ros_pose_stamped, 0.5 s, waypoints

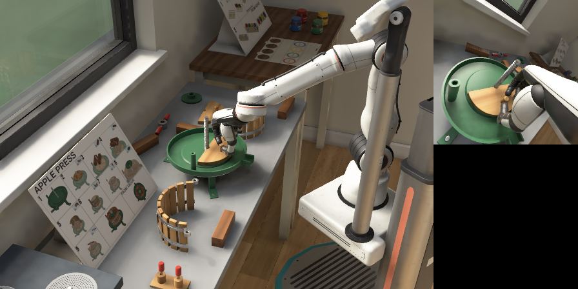R 414 334 99, 7 2 -100, 97 -25 6, 10, tips 24 44 154, 25 89 157, 9 61 102, -14 58 90, -31 57 80. Base. Camera -811 1271 1148, 67 -50 -56, -60 -80 0
pose: {position: {x: 0.4138, y: 0.3338, z: 0.0987}, orientation: {x: 0.790, y: 0.612, z: 0.033, w: 0.012}}
gripper: {position: 0.0095}
thumb: {thumb_x: 0.0242, thumb_y: 0.0443, thumb_z: 0.1544}
index: {index_x: 0.0247, index_y: 0.0889, index_z: 0.1566}
middle: {middle_x: 0.0092, middle_y: 0.0613, middle_z: 0.1019}
ring: {ring_x: -0.0138, ring_y: 0.0578, ring_z: 0.0901}
little: {little_x: -0.0308, little_y: 0.0565, little_z: 0.0800}
base: {forward: 0.0000, left: 0.0000, turn_left: 0.000}

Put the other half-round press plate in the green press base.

pose: {position: {x: 0.4606, y: 0.3020, z: 0.1590}, orientation: {x: 0.856, y: 0.517, z: 0.023, w: 0.013}}
gripper: {position: 0.0129}
thumb: {thumb_x: 0.0242, thumb_y: 0.0423, thumb_z: 0.1544}
index: {index_x: 0.0247, index_y: 0.0910, index_z: 0.1566}
middle: {middle_x: 0.0092, middle_y: 0.0613, middle_z: 0.1046}
ring: {ring_x: -0.0138, ring_y: 0.0567, ring_z: 0.0935}
little: {little_x: -0.0300, little_y: 0.0564, little_z: 0.0841}
base: {forward: -0.0002, left: 0.0001, turn_left: 0.000}
